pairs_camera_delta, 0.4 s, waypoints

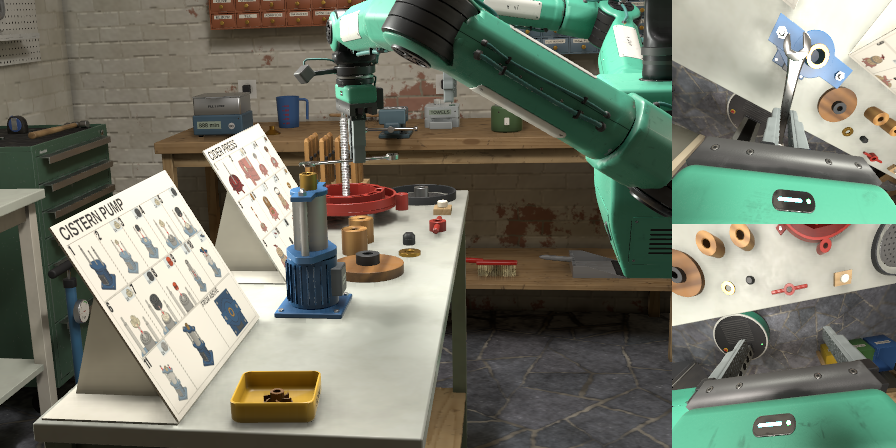R 257 -291 2100, 4 97 22, 18 -23 96, 110. L 37 -118 1596, 4 97 23, -20 -21 96, 12. Base. Camera 521, -4 -97 -23

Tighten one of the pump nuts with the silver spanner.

R: position x=+0 y=+0 z=+0 | L: position x=-15 y=+25 z=+14 rotation rx=-0.9 ry=-17.5 rz=-4.1 grip=-12 | base forward=+0 left=+0 turn_left=+0.0
